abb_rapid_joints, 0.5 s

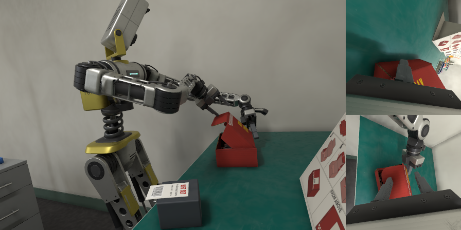R joints 69 4 -83 98 32 -72 -5, 458 157 211, 57 44 -69, 76 2 65, 59. L joints 58 28 -61 41 108 -63 -2, 601 179 64, 19 -68 -71, 1 -72 69, 0. Torso joints 449. Base. Camera 565 -888 379, -31 94 -16, 95 30 -13
T_ROB_R: MoveAbsJ [69.2,3.6,-82.7,98.4,31.8,-71.6,-5.5], vmax, fine, tool0;
T_ROB_R: g_MoveTo 59.3;
T_ROB_L: MoveAbsJ [57.8,28.2,-61.5,41.4,108.4,-63.0,-2.2], vmax, fine, tool0;
T_ROB_L: g_MoveTo 0.0;
Set_torso [449.3];
Set_base [0.0,0.0,0.0];

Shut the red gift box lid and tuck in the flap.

T_ROB_R: MoveAbsJ [63.6,3.8,-86.5,93.7,25.4,-65.4,-4.9], vmax, fine, tool0;
T_ROB_R: g_MoveTo 42.0;
T_ROB_L: MoveAbsJ [57.7,28.2,-61.4,41.2,108.5,-63.0,-2.3], vmax, fine, tool0;
T_ROB_L: g_MoveTo 0.1;
